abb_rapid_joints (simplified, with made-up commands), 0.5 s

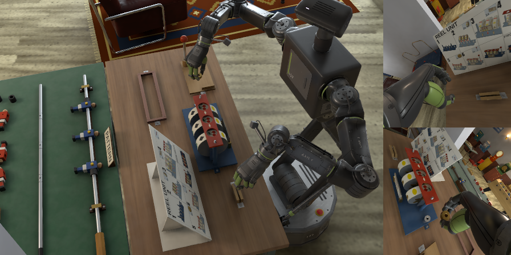R joints 62 74 -47 124 81 -72 17, 425 -262 1071, 0 -1 -100, 86 51 0, 19, tips 15 29 124, 24 63 125, 6 63 126, -10 41 57, -22 42 52. L joints 74 69 -59 121 61 -87 59, 469 314 1081, 1 -1 -100, -98 -21 -1, 34, tips 15 -23 124, 24 -72 125, 7 -71 126, -10 -40 66, -21 -39 60. Torso joints 457. Base. Camera 884 1036 2392, -19 -60 -77, -94 35 -4
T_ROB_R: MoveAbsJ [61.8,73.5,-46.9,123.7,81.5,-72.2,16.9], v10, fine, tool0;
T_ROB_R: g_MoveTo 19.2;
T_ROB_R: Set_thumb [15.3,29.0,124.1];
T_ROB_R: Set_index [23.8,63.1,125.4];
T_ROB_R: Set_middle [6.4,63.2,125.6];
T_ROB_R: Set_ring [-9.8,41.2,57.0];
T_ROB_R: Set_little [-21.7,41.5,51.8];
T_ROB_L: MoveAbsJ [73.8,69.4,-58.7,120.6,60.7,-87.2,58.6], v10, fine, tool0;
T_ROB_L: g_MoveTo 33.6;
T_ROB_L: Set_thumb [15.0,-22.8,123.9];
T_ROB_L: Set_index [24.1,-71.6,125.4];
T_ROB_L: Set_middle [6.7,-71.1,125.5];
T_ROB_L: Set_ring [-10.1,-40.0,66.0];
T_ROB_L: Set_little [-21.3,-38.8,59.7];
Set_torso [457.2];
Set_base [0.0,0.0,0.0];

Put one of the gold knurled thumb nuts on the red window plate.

T_ROB_R: MoveAbsJ [70.6,50.8,-53.3,121.2,73.6,-81.2,25.6], v300, fine, tool0;
T_ROB_R: g_MoveTo 4.5;
T_ROB_R: Set_thumb [16.0,42.5,120.4];
T_ROB_R: Set_index [22.7,56.9,123.7];
T_ROB_R: Set_middle [6.1,55.3,122.6];
T_ROB_R: Set_ring [-10.2,43.7,55.6];
T_ROB_R: Set_little [-21.3,41.4,51.8];
T_ROB_L: MoveAbsJ [73.8,69.6,-58.7,120.8,60.7,-87.1,58.7], v10, fine, tool0;
T_ROB_L: g_MoveTo 33.5;
T_ROB_L: Set_thumb [15.2,-22.7,123.9];
T_ROB_L: Set_index [24.0,-71.7,125.3];
T_ROB_L: Set_middle [6.8,-71.1,125.5];
T_ROB_L: Set_ring [-10.2,-40.4,65.9];
T_ROB_L: Set_little [-20.9,-38.8,59.8];
Set_base [-0.1,0.1,0.0];
